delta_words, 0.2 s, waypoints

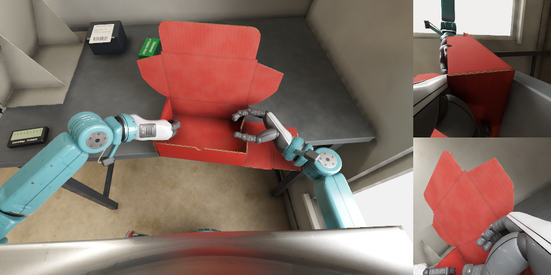R 83 438 290, -99 11 2, 0 -16 99, 37, tips 20 23 124, 21 75 125, 6 76 125. L -119 489 330, 8 70 71, -99 1 11, 6, tips 8 -34 123, 21 -55 123, 5 -56 124. Base. Camera 1368, 0 86 51, 100 0 0

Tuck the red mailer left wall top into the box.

R down 7 tipnear 1 open 5t495495500i500500500m498499500 L down 15 away 2 tipaway 1 open 2t502500499i500497500m500497500 B500500500
